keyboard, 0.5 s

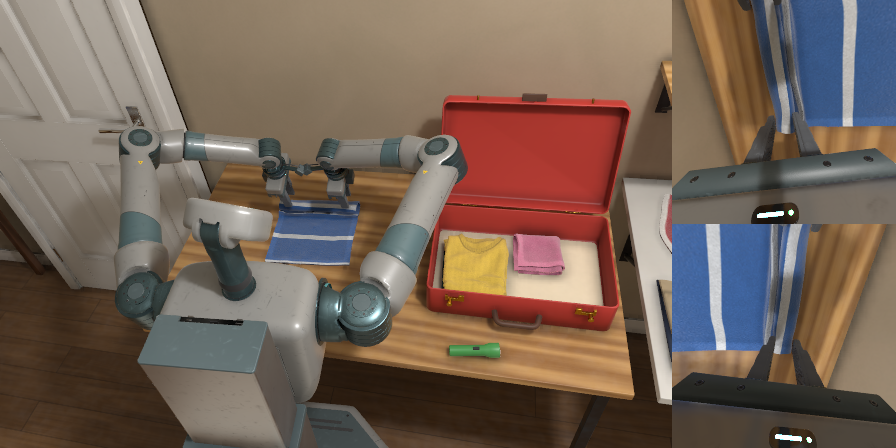R -110 1227 1289, 6 95 30, 17 -30 94, 32. L -290 1227 1317, 4 95 30, -17 30 -94, 32. Base. Camera 2050, -8 72 69, 99 11 0

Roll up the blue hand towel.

R> d1 r1 w7 k6 j1 L> d2 r1 w6 k6 j1
